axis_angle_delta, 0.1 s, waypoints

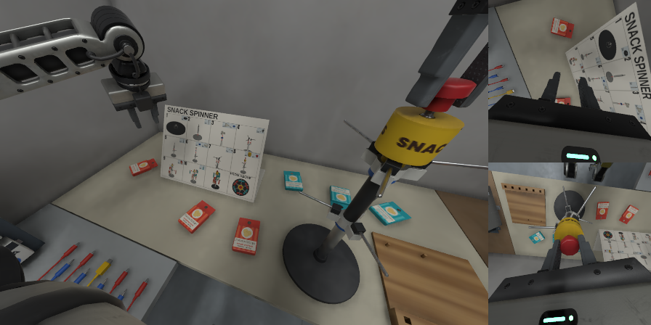R 359 -108 450, 0 0 -100, -33 94 0, 32. L 423 427 303, 21 37 -91, 87 -50 0, 36. Base. Head 20 40. Camera 120 29 505, 72 26 -64, 34 -94 0

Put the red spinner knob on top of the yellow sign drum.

right position: 0.0 -0.1 -0.4; rotation: 0.99 -0.07 -0.08 0.4; gripper: 2.2
left position: 0.0 0.0 0.0; rotation: -0.39 0.92 -0.05 0.3
base: -0.1 0.0 0.0
head: -0.7 -0.1
